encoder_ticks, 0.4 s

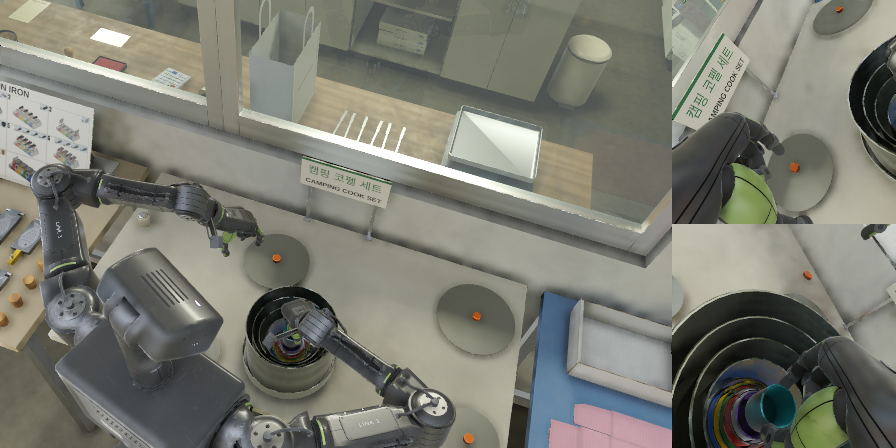R joints 79 44 -97 126 54 -52 36, 380 -46 124, 0 -1 -100, 57 82 -1, 24, tips 15 20 124, 15 73 125, 6 45 63, -10 43 56, -22 42 51. L joints 97 58 -90 125 74 -63 41, 440 153 252, -1 -1 -100, -86 50 1, 44, tips 15 -6 124, 15 -88 125, 6 -44 74, -10 -40 66, -21 -39 59. Torso joints 452. Base. Camera -200 -408 1441, 56 27 -78, 55 -83 9
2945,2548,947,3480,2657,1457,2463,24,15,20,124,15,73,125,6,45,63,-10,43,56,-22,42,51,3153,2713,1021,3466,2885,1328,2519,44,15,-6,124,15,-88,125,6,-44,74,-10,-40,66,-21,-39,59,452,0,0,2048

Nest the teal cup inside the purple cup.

2945,2551,946,3478,2658,1460,2459,9,16,35,121,17,60,122,6,45,62,-10,43,56,-22,42,50,3152,2712,1021,3466,2885,1328,2519,45,15,-6,124,15,-88,125,6,-44,75,-10,-40,65,-21,-40,59,452,0,0,2048
